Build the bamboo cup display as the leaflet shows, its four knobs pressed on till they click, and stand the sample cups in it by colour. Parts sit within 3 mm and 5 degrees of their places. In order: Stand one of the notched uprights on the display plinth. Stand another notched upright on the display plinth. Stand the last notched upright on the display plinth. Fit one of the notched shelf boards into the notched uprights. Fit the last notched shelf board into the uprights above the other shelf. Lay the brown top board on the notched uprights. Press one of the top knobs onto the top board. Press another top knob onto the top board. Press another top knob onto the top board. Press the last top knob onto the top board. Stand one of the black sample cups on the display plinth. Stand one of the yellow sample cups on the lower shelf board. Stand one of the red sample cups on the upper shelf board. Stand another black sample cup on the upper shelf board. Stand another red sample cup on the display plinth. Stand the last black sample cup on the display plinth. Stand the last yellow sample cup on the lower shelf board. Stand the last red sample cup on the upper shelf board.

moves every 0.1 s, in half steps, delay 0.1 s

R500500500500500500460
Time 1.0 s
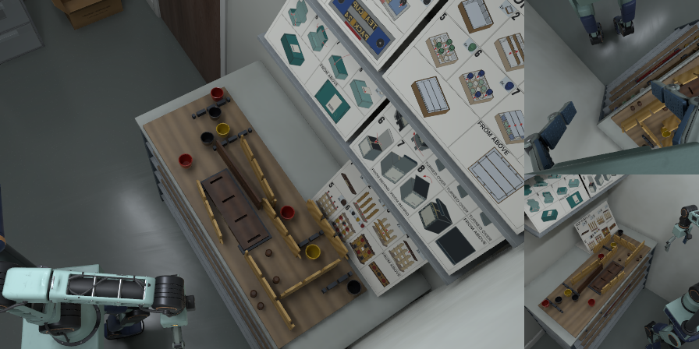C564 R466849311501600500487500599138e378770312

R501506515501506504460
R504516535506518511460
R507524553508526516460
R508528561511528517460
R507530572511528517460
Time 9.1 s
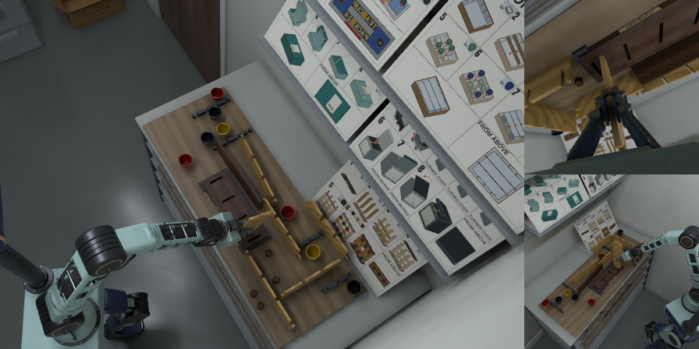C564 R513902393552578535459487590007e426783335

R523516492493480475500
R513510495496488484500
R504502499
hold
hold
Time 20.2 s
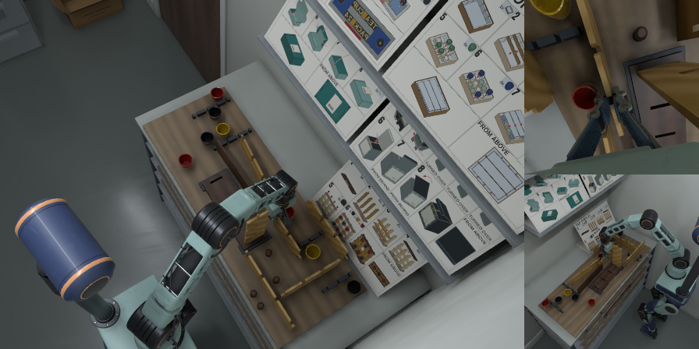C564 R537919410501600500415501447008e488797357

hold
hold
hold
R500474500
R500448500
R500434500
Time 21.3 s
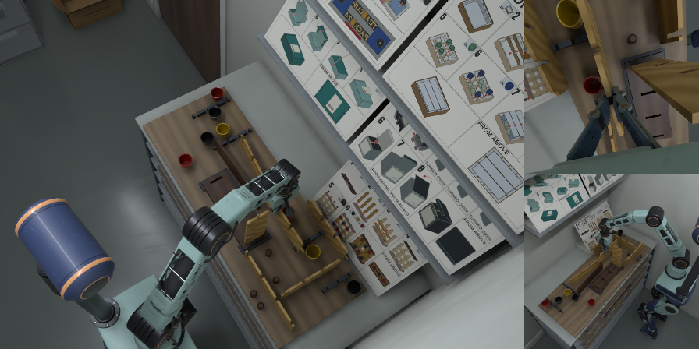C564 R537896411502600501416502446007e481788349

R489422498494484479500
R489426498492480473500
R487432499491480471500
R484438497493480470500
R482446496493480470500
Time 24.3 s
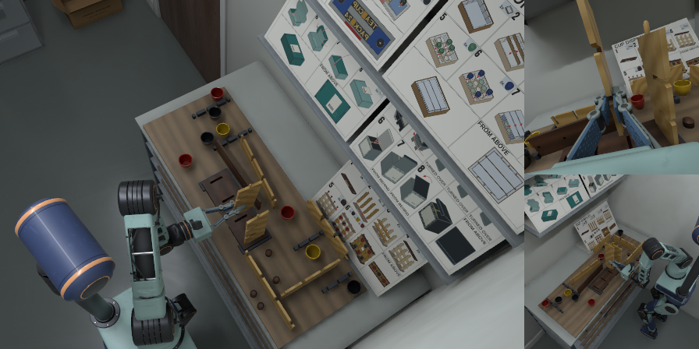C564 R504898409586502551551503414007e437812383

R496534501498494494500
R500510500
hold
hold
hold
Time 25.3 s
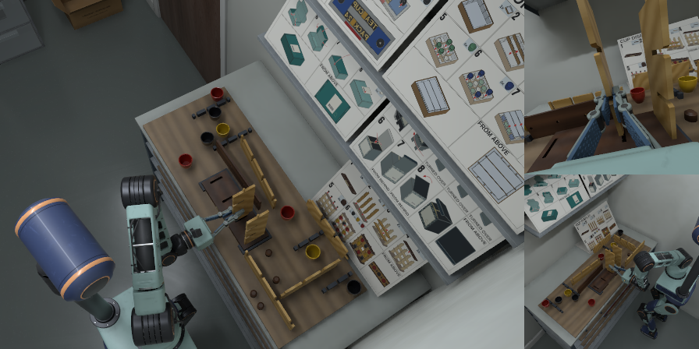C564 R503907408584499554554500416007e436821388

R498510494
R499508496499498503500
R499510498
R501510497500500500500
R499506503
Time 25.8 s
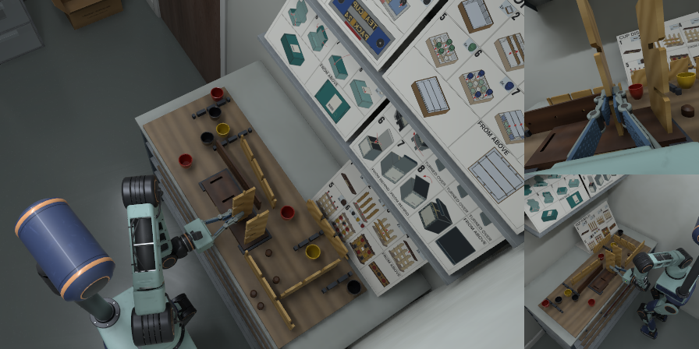C564 R503910407584501555555500416007e436824389

R496502508
R493502511
R495504508
R499504503
R501506497
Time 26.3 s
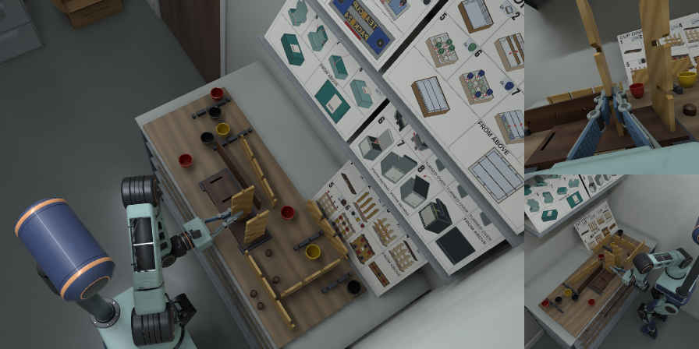C564 R503910408584501554554499416007e436824389

R500508496
R503508497
R503508497
R501510497
R501508497
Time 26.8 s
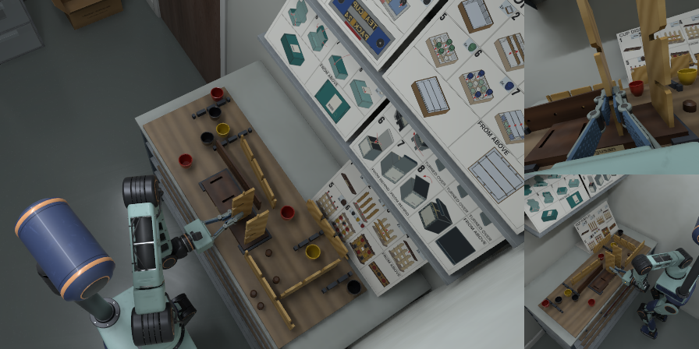C564 R503913408584501555555500416007e436827390

hold
hold
R502502499498500501510
R502502499498500501505
R500500500
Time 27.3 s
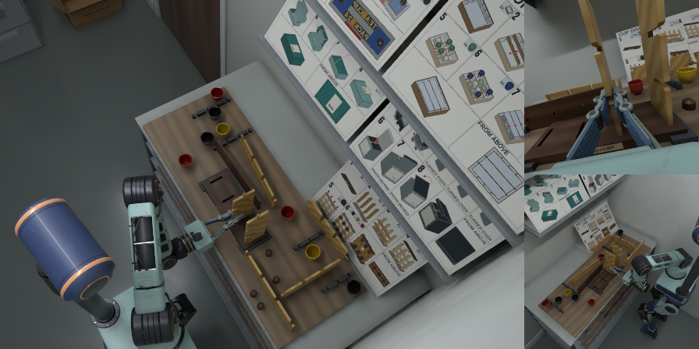C564 R503913407584501555555500416014e436827390

hold
R489500493499500498534
R470500481
R455500472500500500500
R449500466
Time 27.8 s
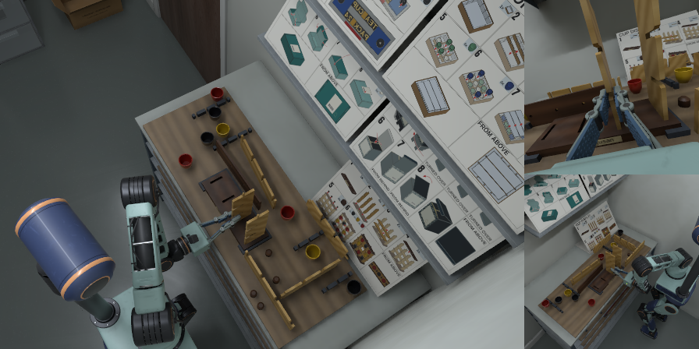C564 R497913404584501555555500416012e432828390

R445500467e445510490
R441500473e427508482
R439500497e441498479
R443502536
R451502569
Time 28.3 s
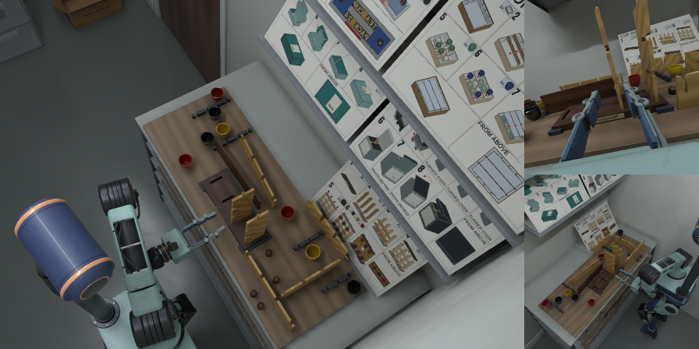C564 R483913400584501555555500416046e420829387

R461500585
R470498581
R474498563
R482498539
R491500516
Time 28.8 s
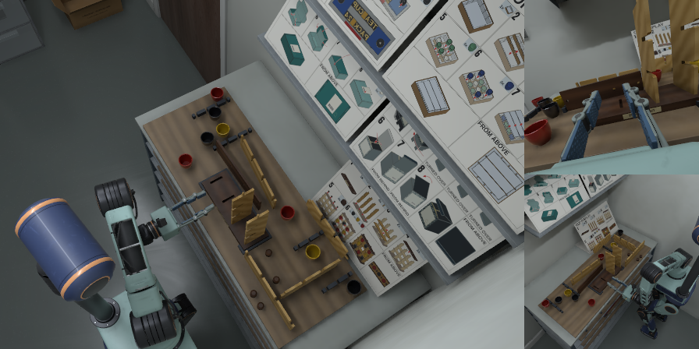C564 R473913420584501554554500416047e418824385

hold
R500500500
hold
B496500500
B485500500
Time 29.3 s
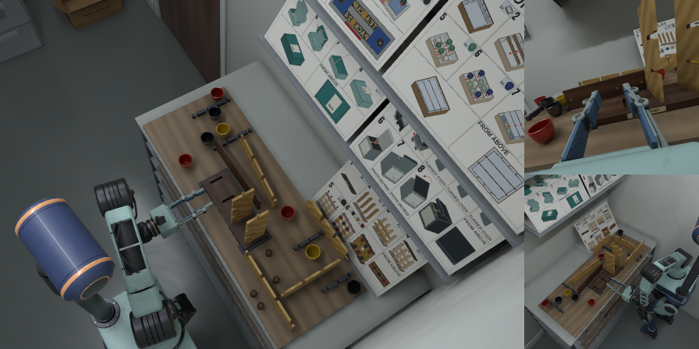C564 R472913420584501555555500416047e418824384

B470500499
B456500499
B447500499
B443500499
B446500499
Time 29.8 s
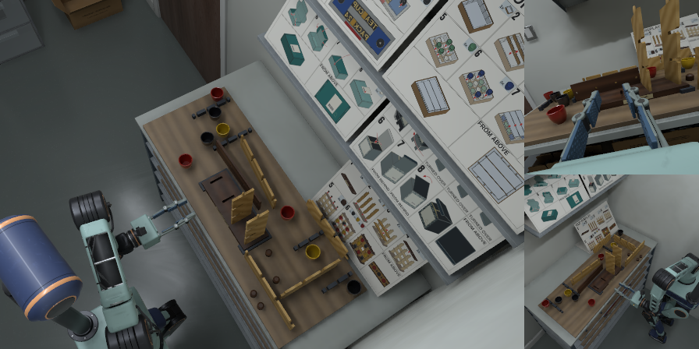C564 R453913407584501555555500416047e398824371

B453500499
B465500499
B479500500
hold
hold
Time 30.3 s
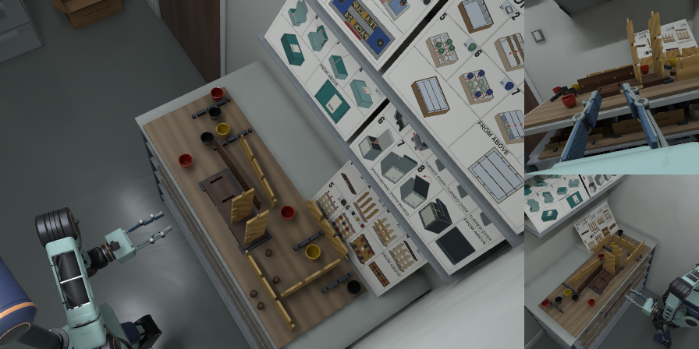C564 R439913398584501555555500416046e384824362

hold
hold
hold
hold
B500501500
B501506500
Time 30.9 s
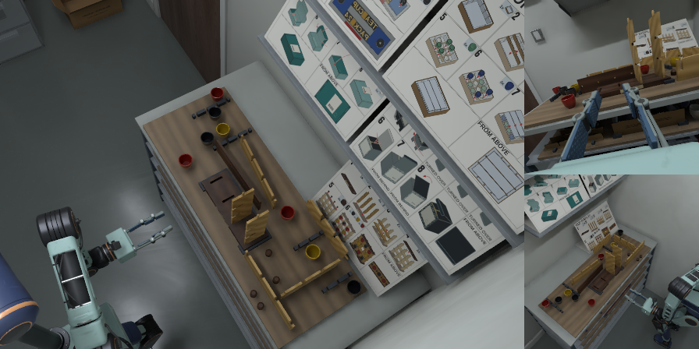C564 R440913398584501554554500416047e385824363

B501514500
B501522500
B501528500
B502530500
B502530500
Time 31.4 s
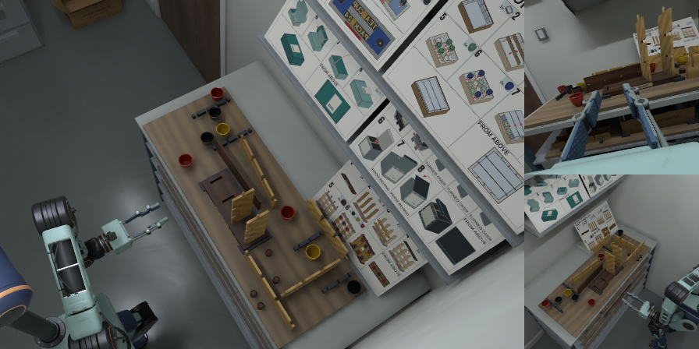C564 R434913409584501555555500416047e379824373

B502527500
B501522500
B501515500
B500507500
hold
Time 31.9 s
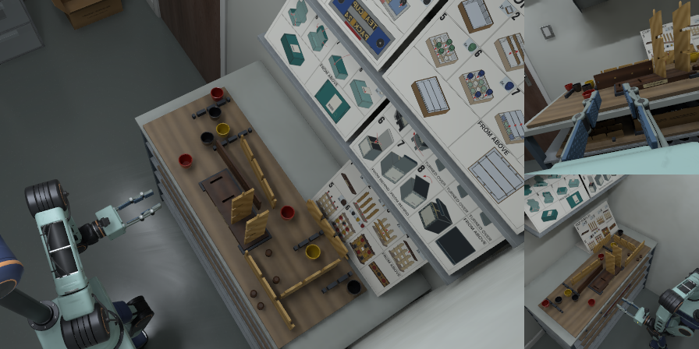C564 R428913418584501554554500416047e374824382

hold
hold
hold
R519482510498498505478
R539460520496498512500
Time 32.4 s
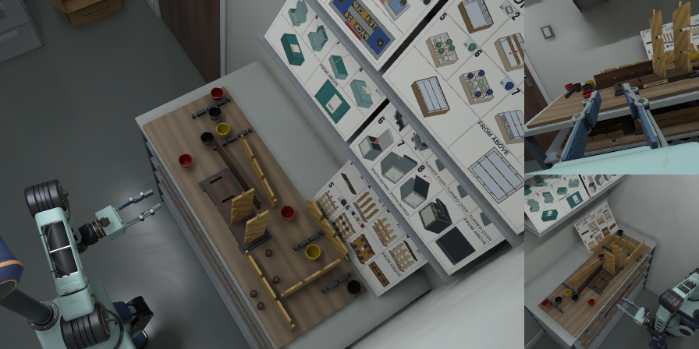C564 R430912419583503555555500416046e375822381

R560444525494498517500
R567438526492496518500
R575432524494496517500
R578432520494496517500
R578432516493496515500
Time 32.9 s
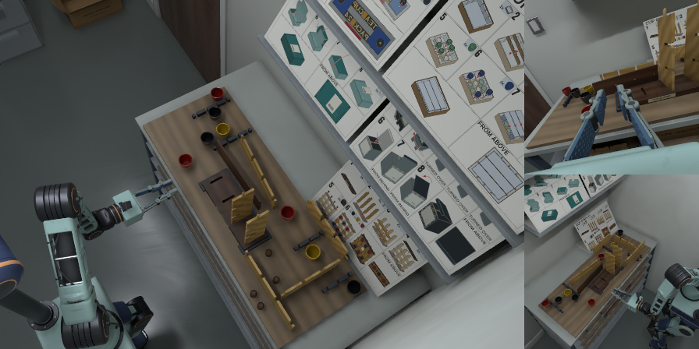C564 R449895426580519557557504418025e394795366

R581434513493496515500
R582436508493496515500
R583438506493496515500
R584440501495496515500
R587442498495496515500
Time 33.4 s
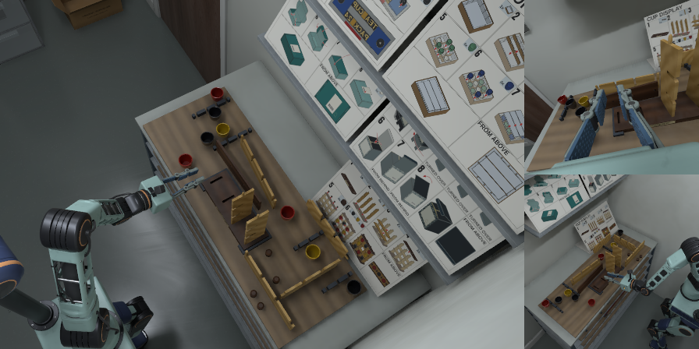C564 R471877428574534558559507420025e407778342

R590444495492496514500
R589450488490496514500
R592454483490496514500
R594458476491496516500
R593466470491496516500
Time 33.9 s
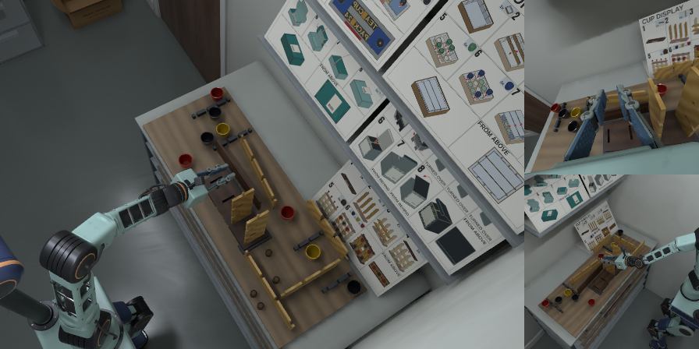C564 R497863424566549557561509421024e412774327

R595474463489496517500
R592486453487498517500
R589496448487498517500
R586506443485500518500
R585516435484500519500
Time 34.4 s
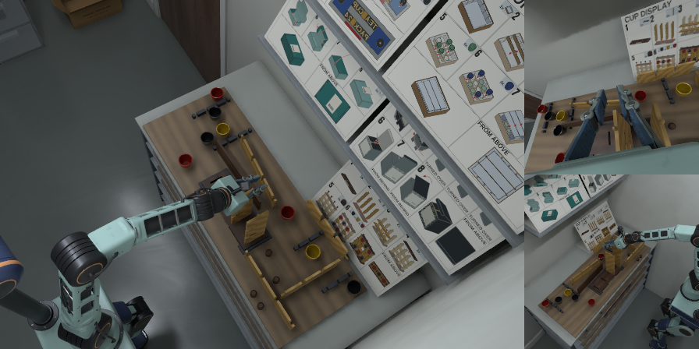C564 R520860412556564553562510422025e417774328

R574526434482500520500
R571534427482502520500
R567540426480502520500e562530528
R563544428480502522500
R560550427480504522500
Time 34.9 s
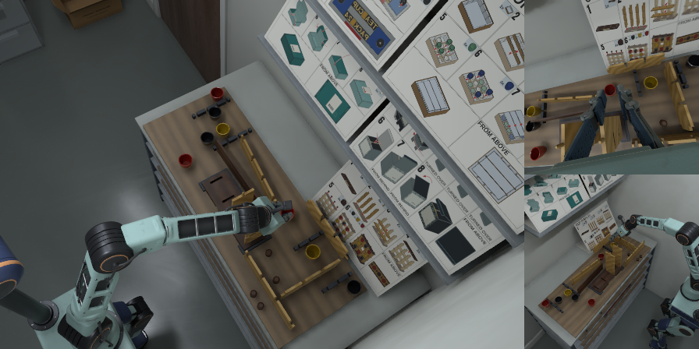C564 R541869391540584537559508420025e434783338

R554554427479502523500
R551558426479502523500
R548562429479504523500
R545566430479504523500
R544570428479504523500
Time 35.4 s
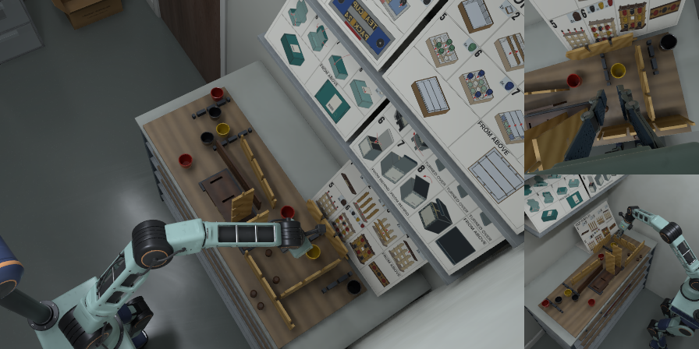C564 R555886371519596518555504417025e456800344

R539570428479504523500e583594510
R533568434480504522500e578600503
R526562448484504519500e566596495
R519550459488502513500e550576490
R509526479494500507500
